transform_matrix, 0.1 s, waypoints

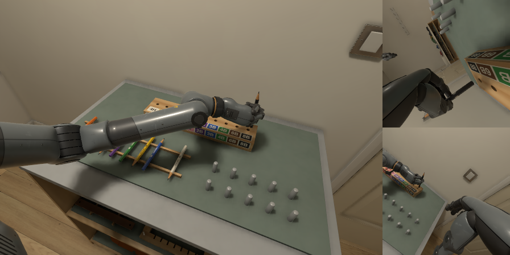R 565 -279 332, 0 1 -100, 92 38 0, 96, tips 17 -13 122, 29 106 123, 6 107 125, -18 107 121. L 757 48 151, 98 -8 -18, 9 100 2, 6, tips 17 -37 123, 25 -60 124, 6 -58 125, -14 -43 56. Base. Camera 209 -131 562, 56 46 -69, 66 -75 4
right matrix: -0.382 0.924 0.001 0.565 0.924 0.382 0.006 -0.279 0.005 0.003 -1.000 0.332; gripper: 0.096; thumb: 0.017 -0.013 0.122; index: 0.029 0.106 0.123; middle: 0.006 0.107 0.125; ring: -0.018 0.107 0.121
left matrix: -0.177 0.087 0.980 0.757 0.030 0.996 -0.083 0.048 -0.984 0.015 -0.179 0.151; gripper: 0.006; thumb: 0.017 -0.037 0.123; index: 0.025 -0.060 0.124; middle: 0.006 -0.058 0.125; ring: -0.014 -0.043 0.056
base: 0.000 0.000 0.000

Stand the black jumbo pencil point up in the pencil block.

right matrix: -0.382 0.924 0.001 0.565 0.924 0.382 0.006 -0.279 0.005 0.003 -1.000 0.333
left matrix: -0.190 0.088 0.978 0.757 0.108 0.992 -0.068 0.049 -0.976 0.092 -0.198 0.141; gripper: 0.000; thumb: 0.018 -0.047 0.120; index: 0.025 -0.056 0.123; middle: 0.006 -0.054 0.122; ring: -0.013 -0.043 0.056
